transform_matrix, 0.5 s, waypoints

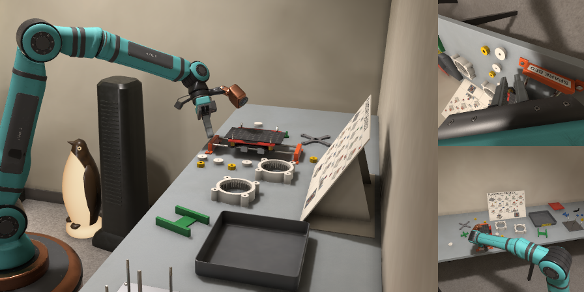R 767 32 71, 12 -59 -80, 14 81 -57, 16. Base. Camera 358 -1676 687, 23 91 -35, 97 -24 2
matrix: -0.983 0.139 0.119 0.767 0.044 0.808 -0.588 0.032 -0.178 -0.572 -0.800 0.071; gripper: 0.016
base: 0.000 0.000 0.000

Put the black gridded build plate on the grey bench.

matrix: -0.917 -0.005 0.398 0.816 -0.390 0.214 -0.896 0.107 -0.080 -0.977 -0.198 0.080
